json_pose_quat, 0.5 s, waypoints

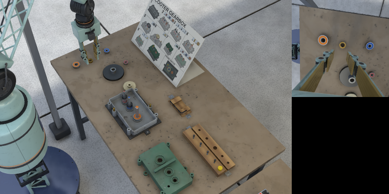R 529 170 65, 0 -2 -100, 100 0 0, 47. Camera 6 -1146 1547, 33 50 -80, 84 -55 0
{"arm": {"position": [0.529, 0.170, 0.065], "rotation": [0.006, 0.708, 0.706, -0.008], "gripper": 0.047}}

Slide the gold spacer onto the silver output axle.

{"arm": {"position": [0.535, 0.202, 0.050], "rotation": [0.002, 0.706, 0.708, 0.001]}}
